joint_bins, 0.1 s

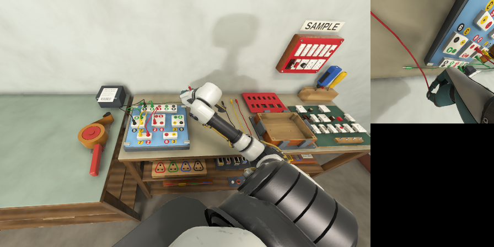R joints 5 46 122 20 -68 -96, 516 -449 140, 77 -62 -16, 27 55 -79, 0, tips 15 38 124, 16 54 125, 7 45 65, -10 42 58, -22 41 53. Torso joints 284. Base. Head -38 46. Camera 94 -54 578, 48 -42 -77, -61 -79 5

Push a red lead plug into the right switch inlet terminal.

136 129 119 153 129 125 0 128 128 128 128 128 128 128 128 128 128 128 128 128 128 128 128 128 128 128 128 128
